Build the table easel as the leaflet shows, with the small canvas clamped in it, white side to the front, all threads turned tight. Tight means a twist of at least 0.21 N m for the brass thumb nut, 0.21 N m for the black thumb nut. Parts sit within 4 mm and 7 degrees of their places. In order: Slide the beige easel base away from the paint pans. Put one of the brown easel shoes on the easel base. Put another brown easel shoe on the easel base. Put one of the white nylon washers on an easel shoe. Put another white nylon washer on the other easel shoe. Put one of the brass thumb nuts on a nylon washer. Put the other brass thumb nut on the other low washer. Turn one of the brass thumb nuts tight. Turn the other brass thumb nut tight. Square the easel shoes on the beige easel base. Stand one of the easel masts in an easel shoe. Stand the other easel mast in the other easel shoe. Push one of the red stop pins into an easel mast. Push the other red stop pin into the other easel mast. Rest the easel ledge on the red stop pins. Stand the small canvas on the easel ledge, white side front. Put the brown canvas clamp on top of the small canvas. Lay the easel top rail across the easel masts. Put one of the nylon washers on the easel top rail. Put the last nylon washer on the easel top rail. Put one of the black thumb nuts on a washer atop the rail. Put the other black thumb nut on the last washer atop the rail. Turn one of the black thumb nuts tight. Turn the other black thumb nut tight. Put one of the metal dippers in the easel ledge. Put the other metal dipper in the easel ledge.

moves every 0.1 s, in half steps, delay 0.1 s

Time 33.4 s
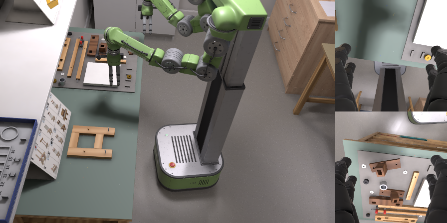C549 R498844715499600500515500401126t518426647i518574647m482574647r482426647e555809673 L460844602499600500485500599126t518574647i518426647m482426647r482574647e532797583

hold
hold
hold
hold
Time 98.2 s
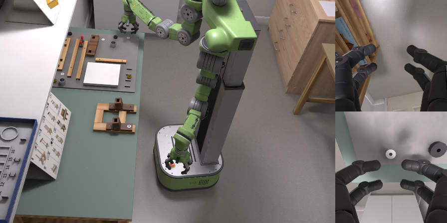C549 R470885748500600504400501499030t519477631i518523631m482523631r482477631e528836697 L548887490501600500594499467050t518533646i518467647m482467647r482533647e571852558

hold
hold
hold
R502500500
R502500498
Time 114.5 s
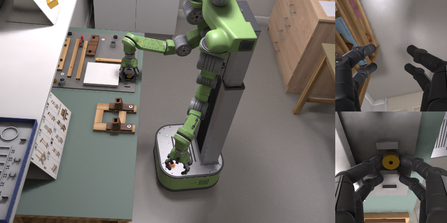C549 R478890644500599486600500501027t519479646i518522646m482521646r482478646e553840667 L548887490501600500594499467050t518533646i518467647m482467647r482533647e571852558

Rt500504500i500496500m500496500r500504500
Rt500499500i500501500m500496500r500504500
Rr500504501
Rm500496501r500504501
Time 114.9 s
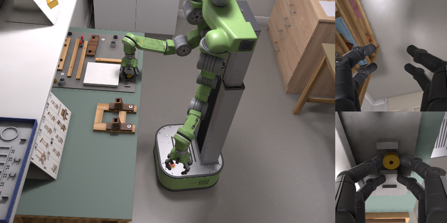C549 R478890644500599486600500501025t519480647i518521647m482517646r482483646e553840667 L548887490501600500594499467050t518533646i518467647m482467647r482533647e571852558

Rm500496500r500505500
Rm500496500r500506499
Rm500495500r500506500
Rm500495500r500505500
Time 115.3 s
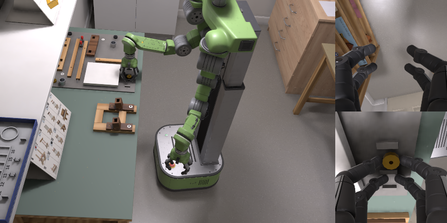C549 R478890644500599486600500501027t519479647i518522646m482513646r482488647e553840667 L548887490501600500594499467050t518533646i518467647m482467647r482533647e571852558

Rm500495500r500505500
Rm500495500r500506500
Rm500495500
Rt500503499i500495499m500496498r500504498
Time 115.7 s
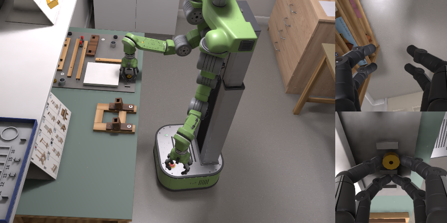C549 R478890644500599486600500501027t519479647i518522646m482508647r482494647e553840667 L548887490501600500594499467050t518533646i518467647m482467647r482533647e571852558

Rt500509497i500487496m500488494r500512494
Rt500514495i500480493m500482490r500519489
Rt500514495i500481493m500481490
hold
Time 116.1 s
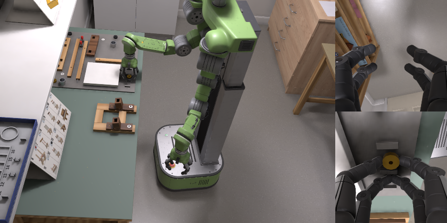C549 R478890644500599486600500501021t519481646i518519646m482506646r482495646e553840667 L548887490501600500594499467050t518533646i518467647m482467647r482533647e571852558

Rr500518490
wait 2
R500480502
R502460500e494496499 Le500498500
R502440490502494502500
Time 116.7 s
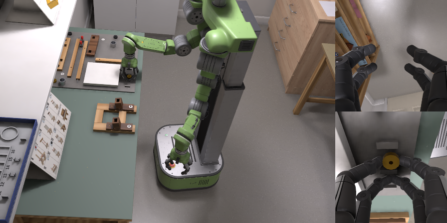C549 R478889644500599486600500501021t519482646i518519646m482506646r482495646e552839667 L548887490501600500594499467050t518533646i518467647m482467647r482533647e571852558

R504430471502486502500
R508434436502476500500
R511450403502466500500
R512464385502464500500
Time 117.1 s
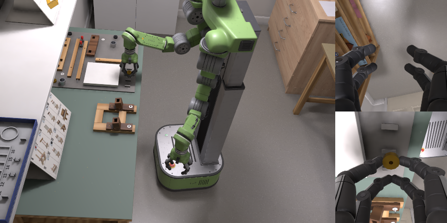C549 R479876637501599487599501510021t519482646i518519646m482506646r482495646e549835665 L548887490501600500594499467050t518533646i518467647m482467647r482533647e571851558

R514474380500464500500
R514480380498464500500
R514486380498466500500
R514488380498466500500
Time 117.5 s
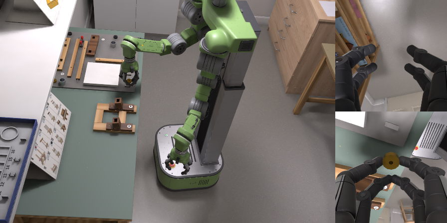C549 R481870612504599489593500536021t519482646i518519646m482506646r482495646e542830657 L548887490501600500594499467050t518533646i518467647m482467647r482533647e571852558

R513492378498466498500
R513496378498466498500
R511500379498466500500
R512506381498466500500
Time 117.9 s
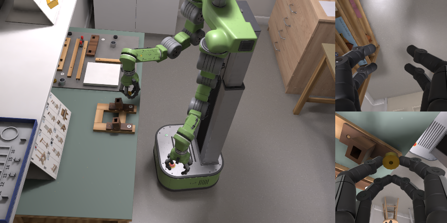C549 R484869586508599491581499558021t519482646i518519646m482506646r482495646e533827643 L548887490501600500594499467050t518533646i518467647m482467647r482533647e572852558

R512510381496464501500
R512518383496464501500
R511526389496464501500e475470421 Le500498498
R509534418496470499500
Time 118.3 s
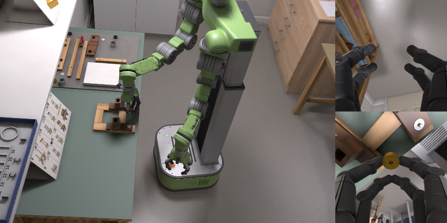C549 R487871561510599494564498577021t519482646i518519646m482506646r482495646e527822625 L548887490501600500594499467050t518533646i518467647m482467647r482533647e572852558

R506538448494480499500
R501526478496490501500
R499510496
hold
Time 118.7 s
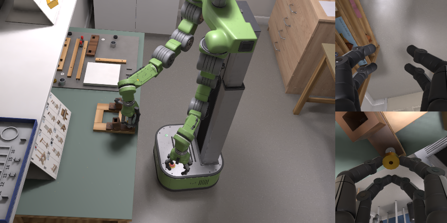C549 R488878548513599495550498587021t519482646i518519646m482506646r482495646e524818615 L548887490501600500594499467050t518533646i518467647m482467647r482533647e572851558

hold
R501508504496500501500
R501516504
R501516504
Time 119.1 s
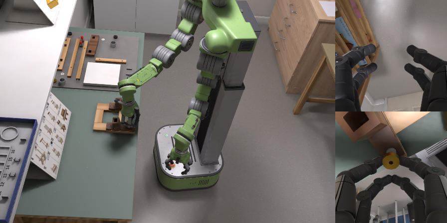C549 R488879548512599493550500587021t519482646i518519646m482506646r482495646e524820616 L548887490501600500594499467050t518533646i518467647m482467647r482533647e572851558

R501510504
R501508504
R500510502
hold
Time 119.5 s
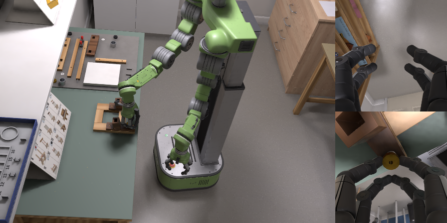C549 R488882548512599493550500587021t519482646i518519646m482506646r482495646e525821616 L548887490501600500594499467050t518533646i518467647m482467647r482533647e572851558

R501500504500500502500
R501500504
hold
Rt500510497i500486495m500486493r500514493
